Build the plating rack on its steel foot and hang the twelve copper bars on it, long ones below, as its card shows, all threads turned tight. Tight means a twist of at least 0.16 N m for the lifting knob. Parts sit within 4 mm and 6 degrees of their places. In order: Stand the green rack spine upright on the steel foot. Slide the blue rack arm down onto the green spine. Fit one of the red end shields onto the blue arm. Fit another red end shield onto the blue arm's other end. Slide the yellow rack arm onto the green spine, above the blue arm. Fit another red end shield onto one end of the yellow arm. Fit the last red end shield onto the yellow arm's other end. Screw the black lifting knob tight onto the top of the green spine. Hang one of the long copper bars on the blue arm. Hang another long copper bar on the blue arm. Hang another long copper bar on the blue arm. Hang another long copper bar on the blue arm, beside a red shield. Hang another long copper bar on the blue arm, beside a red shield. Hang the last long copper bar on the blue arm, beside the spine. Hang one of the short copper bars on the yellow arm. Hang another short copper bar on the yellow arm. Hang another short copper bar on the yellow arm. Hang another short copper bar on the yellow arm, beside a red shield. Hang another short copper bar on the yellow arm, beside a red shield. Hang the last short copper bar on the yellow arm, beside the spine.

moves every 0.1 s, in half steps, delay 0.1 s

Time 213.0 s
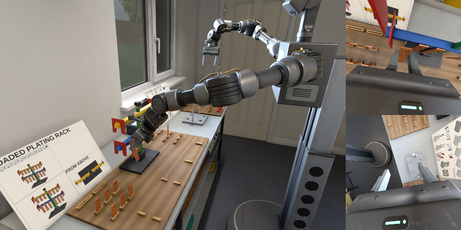C521 R569549631483592465410500543076e645483648 L457621455447582522538499593024e544541410

L486510506
L482512508
L484510504500500502500
L488508506502500506500
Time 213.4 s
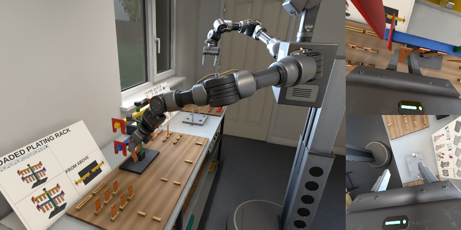C521 R569549631483592466410500543076e645483648 L455623456447582522537499593024e543542414

L490508504504498512500
L490506504508500520500
L488504502510500526500e518522470
L490502502512500528500e516522470
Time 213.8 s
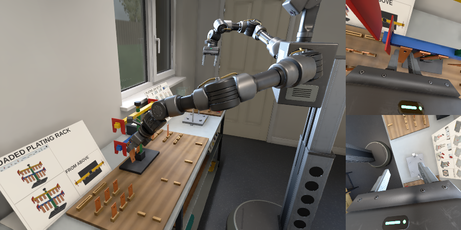C521 R569549631483592465410500543076e645483648 L453625457440576524537500593024e544545413

L492500504510500526500
L494502502508500520500
L496500502506500512500
L498500500502500506500
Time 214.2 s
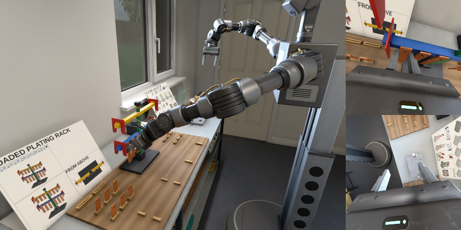C521 R569549631483592465410500543076e645483648 L451625458429565528537500593024e547549408

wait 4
L502500500
hold
hold
hold
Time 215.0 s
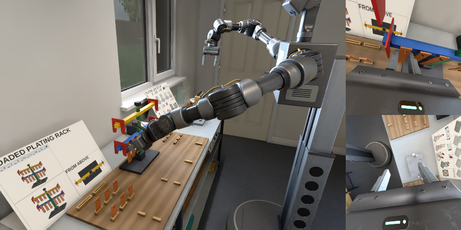C521 R569549631483592465410500543076e645483648 L451625458428563529537500593024e547550408

L500500500500500500510
L500500500500500500506
hold
hold
hold
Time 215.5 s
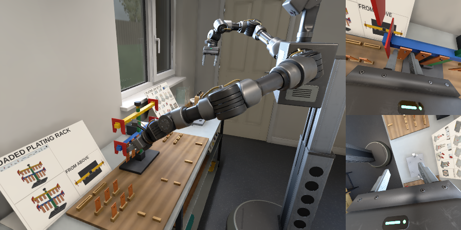C521 R569549631483592465410500543076e645483648 L451625458428563529537500593030e547550408

hold
hold
hold
L514488494
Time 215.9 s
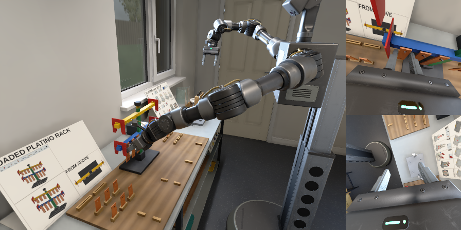C521 R569549631483592465410500543076e645483648 L451625458428563529537500593030e547550408

L528480496
L546480522502500502500
L556490558
L559504588
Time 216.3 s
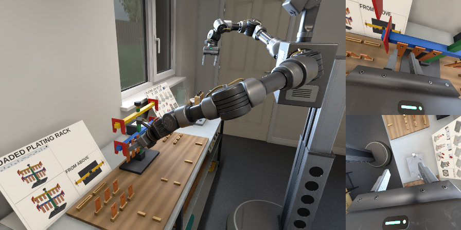C521 R569549631483592466410500543076e645483648 L457622460428563529537500593030e549548403

L555514602500500502500e488514532
L551522610e482520548
L551520610e482524554
L553520606500500502500e484528556
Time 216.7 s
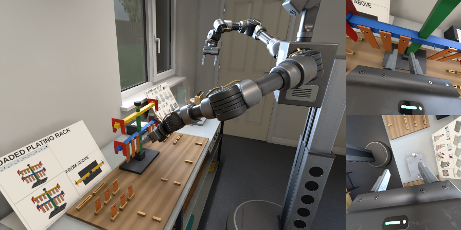C521 R569549631483592465410500543076e645483648 L467625480427562529537500593030e548551408

L555518608e486530560
L555520608502500502500e487532568
L553518608502500502500e489532572
L553520608e493532576
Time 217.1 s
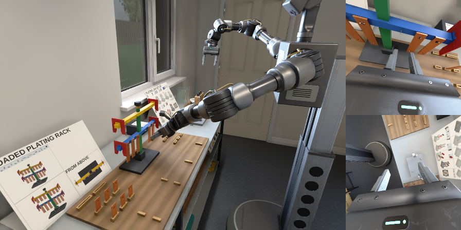C521 R569549631483592466410499543076e645483648 L478629500426561529537500593030e545557420

L553518608500500502500e495532580
L555516608e499532586
L555518606500500504500e503532588
L553516606e509532590
